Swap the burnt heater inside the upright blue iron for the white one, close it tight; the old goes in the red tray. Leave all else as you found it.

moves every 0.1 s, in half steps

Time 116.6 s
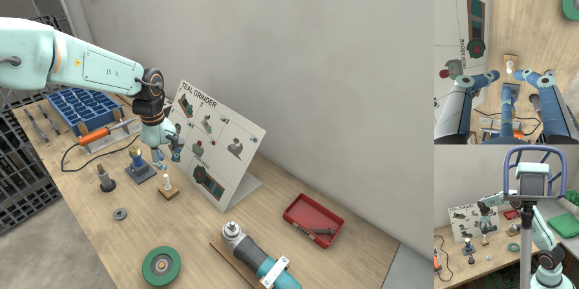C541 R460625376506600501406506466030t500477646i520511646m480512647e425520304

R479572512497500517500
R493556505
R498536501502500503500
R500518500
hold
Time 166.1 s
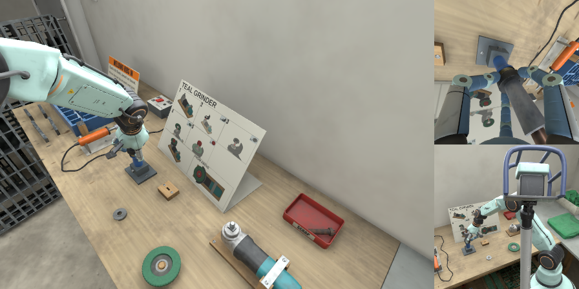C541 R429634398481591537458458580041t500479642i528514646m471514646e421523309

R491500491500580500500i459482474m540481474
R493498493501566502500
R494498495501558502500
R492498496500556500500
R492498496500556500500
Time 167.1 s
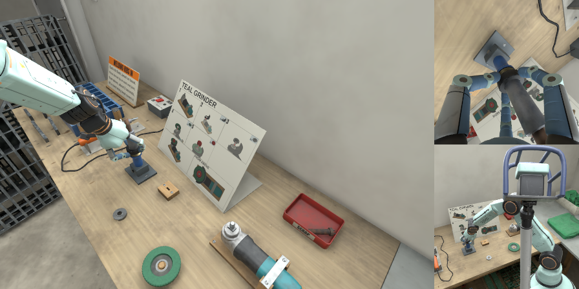C541 R426634398524591535550458576041t500479642i528514646m471514646e409520310

R499498496501510502500
R499498496
hold
R499498496500506500500
R496498498500520500500
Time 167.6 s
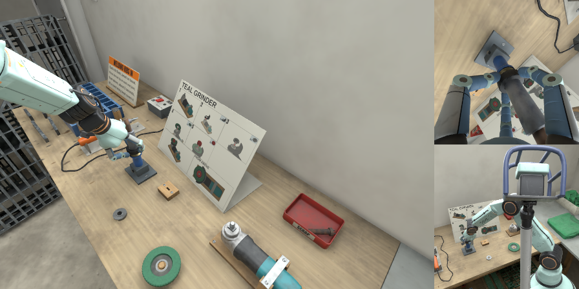C541 R426634398525591534554458573041t500479642i528514646m471514646e408520311

R494498499500532500500
R494498499501538502500
R494498499503540500500
R494498499502540499500
R494498502500542500500t500518491i457484473m541481473
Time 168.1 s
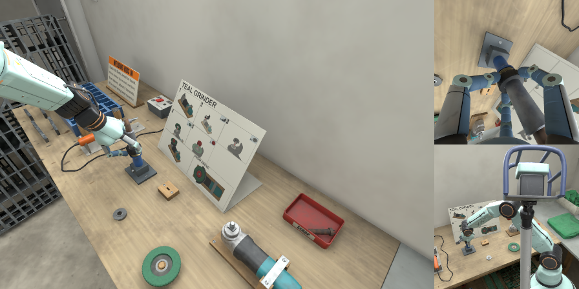C541 R425634399535591524574458552041t500479642i529514646m471515646e405524315

R494498502501540502500
R494498502501540502500
R494500502500542500500
R495498503500542500500
R495498503502540499500
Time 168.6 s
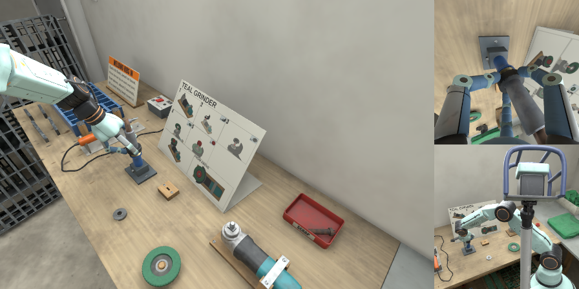C541 R425634400541591510588458523040t500480642i529513646m472517646e402530320

R495500503502540499500i456487473m540478472
R495500503500542500500
R496498505500538500500t500516492i456489474m539476473
R497498502500530500500i455492475m538474473
R498498501499520498500i455495476m537471472
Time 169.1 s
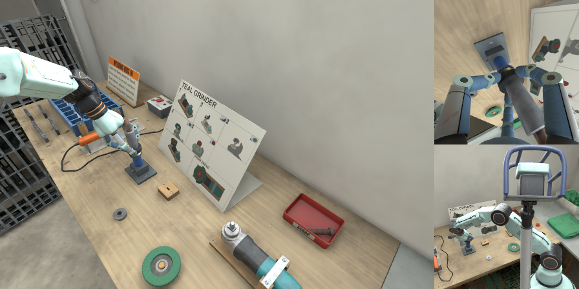C541 R425634401542591498591458495040t500481642i529508644m473521647e401536325

R500500500500496500500i455496476m537469470
R499500498i455498477m536468471
hold
hold
Rt501514493i456499477m537469470
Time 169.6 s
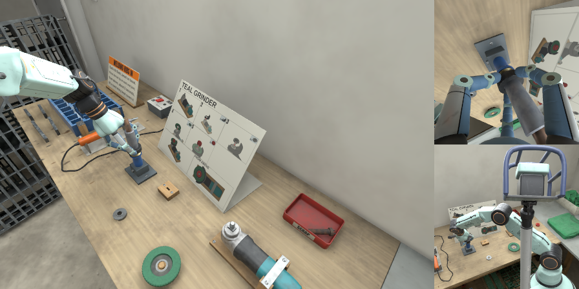C541 R425634401541591499591459498040t500481642i527509644m471520647e402536325

Rt500511495i463497483m532478480
Rt500504499i488497497m511490496
Rt500499500i501500500m499500500
Rt500497500i502502500m497501500
Rt500495500i503503500m496502500
Rt500487502i504507501m495501499
Rt500487504i505508502m498499500
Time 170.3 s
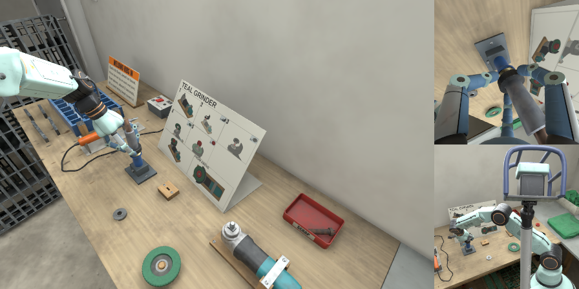C541 R425634401542591499591458497051t500474643i532512645m467522647e401536325

Rt500489503i503509502m500497499
R499498498t500489502i504507501m497500499
R492496496502498499500t500480501i513510500m486507499
R481490491500494497500t500479501i515509500m484509500
R465478478502488496500
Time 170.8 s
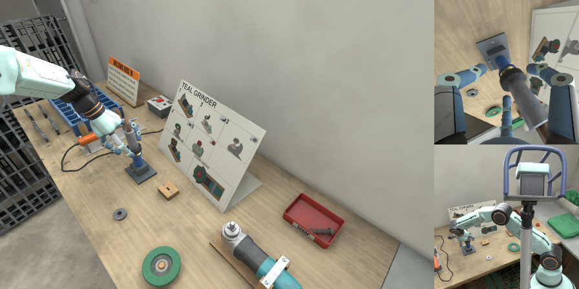C541 R423633400542591500591458498086t500449647i544525647m456526647e400534324

R454468467503484493500
R456462453503476490500
R468460442503470490500i501501500m499500500
R485460434503464488500
R497462431505460487500
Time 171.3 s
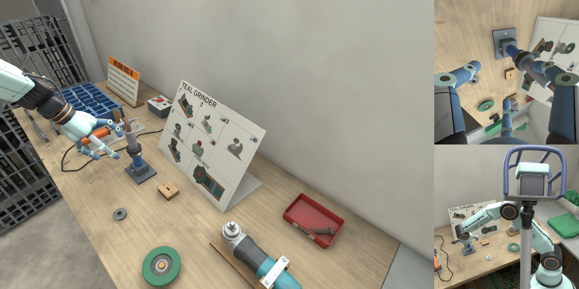C541 R414623387549586514584449518099t500442647i550529646m450529647e397517309

R504464430503460488500
R509464430503460488500
R511466430505462487500
R511466430504462485500
R511468433502462486500
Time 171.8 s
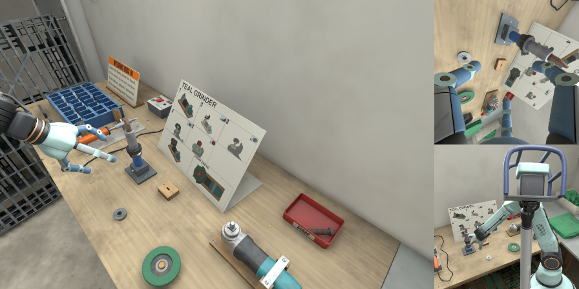C541 R416613369549578538565438544100t500442647i550529646m450529647e400502286

R508470440503466488500
R506478454503474490500
R505488472501484494500
R503494488500492497500
hold
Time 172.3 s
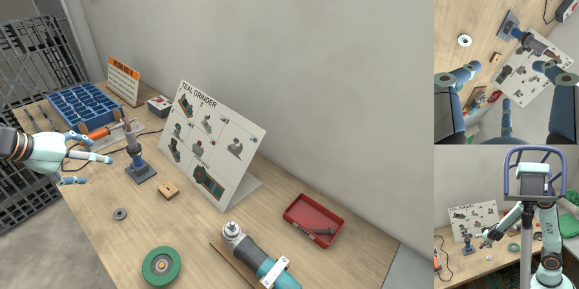C541 R418608359545574550549433555100t500442647i550529646m450529647e403497271

hold
hold
hold
hold
hold
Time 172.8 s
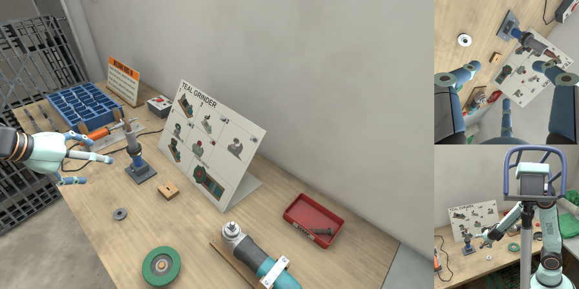C541 R418608359546574550549433555100t500442647i550529646m450529647e403497271

hold
hold
hold
hold
hold
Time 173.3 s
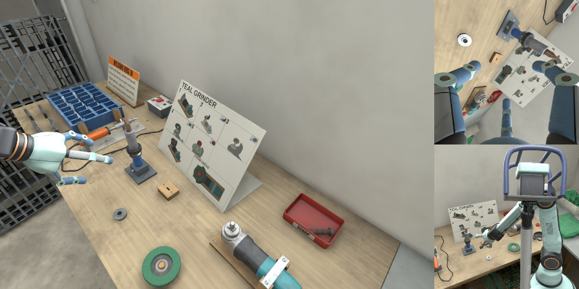C541 R418608359546574550549433555100t500442647i550529646m450529647e403497271

done
